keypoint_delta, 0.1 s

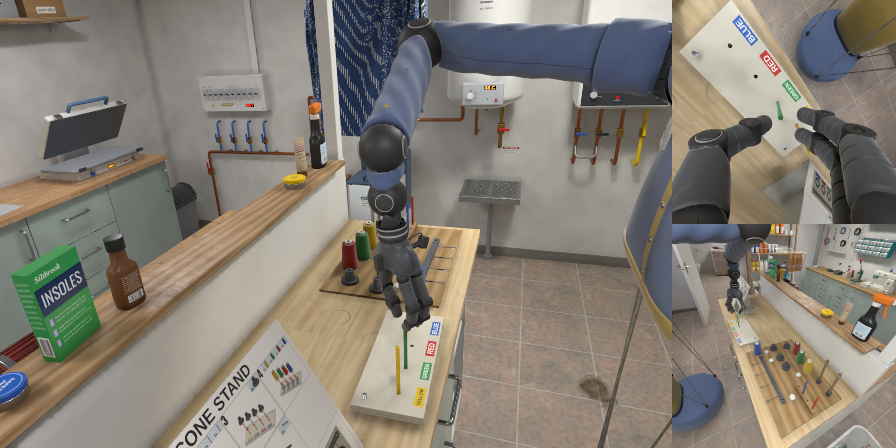R 102 571 829, 10 99 -4, 49 -8 -87, 31, tips 0 -27 176, 15 26 178, -15 26 178. Base. Camera 1600, -3 39 92, 100 7 0

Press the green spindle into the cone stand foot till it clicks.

R500500500498501504502500496t500500500i500500500m500500500 B500500500
